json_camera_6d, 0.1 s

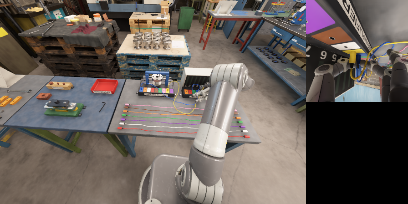R 380 -96 868, -67 9 74, -50 69 -53, 7, tips 0 -12 159, 30 94 176, 0 18 161, -30 94 176. Base. Camera 677, 0 -63 -77
{"arm": {"position": [0.380, -0.096, 0.868], "rotation": [0.554, 0.722, 0.414, -0.499, 0.686, -0.529], "gripper": 0.007, "thumb": [0.000, -0.012, 0.159], "index": [0.030, 0.094, 0.176], "middle": [0.000, 0.018, 0.161], "ring": [-0.030, 0.094, 0.176]}, "base": [0.000, 0.000, 0.000]}

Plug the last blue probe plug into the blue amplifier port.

{"arm": {"position": [0.380, -0.092, 0.871], "rotation": [0.556, 0.724, 0.408, -0.498, 0.684, -0.533], "gripper": 0.000, "thumb": [0.000, 0.003, 0.146], "index": [0.030, 0.103, 0.172], "middle": [0.000, -0.011, 0.141], "ring": [-0.030, 0.103, 0.172]}, "base": [0.000, 0.000, 0.000]}
